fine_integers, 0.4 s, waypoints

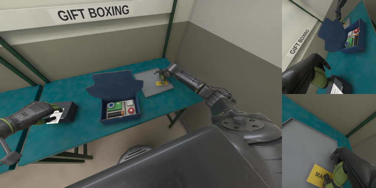R 569 -383 9, 1 0 -100, 96 -28 1, 33, tips 15 14 109, 15 79 109, 6 44 74, -10 40 66, -21 39 60. L 397 278 178, 41 1 -91, -55 80 -24, 13, tips 15 -27 124, 15 -66 126, 6 -44 74, -10 -40 66, -21 -39 60. Base. Head -20 53. Camera 89 -25 585, 56 -21 -80, -35 -94 0
56920,-38286,904,25121,18803,119,3277,1476,1370,10859,1547,7936,10931,605,4359,7415,-989,4030,6598,-2148,3917,5982,39707,27778,17787,-8739,25900,-1752,1263,1488,-2728,12437,1510,-6598,12557,629,-4385,7425,-982,-4009,6610,-2147,-3890,5966,0,0,0,-3547,9333

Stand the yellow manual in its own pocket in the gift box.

56584,-38532,2107,25098,18785,158,3269,1575,1351,10867,1540,7940,10925,606,4360,7426,-990,4030,6601,-2136,3956,5906,39843,27719,17753,-8738,25903,-1745,1307,1474,-2723,12470,1491,-6652,12564,618,-4384,7460,-1015,-4017,6656,-2122,-3890,5994,5,-1,0,-3542,9324
